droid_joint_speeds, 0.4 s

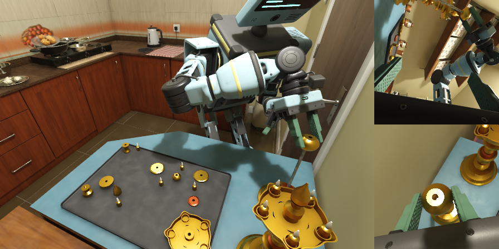R joints 115 41 -67 106 -124 92 62, 621 -207 267, 64 -3 -77, -7 -100 -2, 48. L joints 9 9 -31 131 -104 25 -153, 348 -37 121, 53 -82 21, 2 26 96, 110. Torso joints 377. Base. Camera 858 -633 578, -77 31 -56, 38 93 -1

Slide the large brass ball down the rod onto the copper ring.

[-0.25, 0.06, -0.09, 0.09, -0.22, -0.18, 0.09, 0.65, 0.00, 0.00, 0.00, 0.00, 0.00, 0.00, 0.00, 0.00, 0.000, 0.000, 0.000, 0.000]
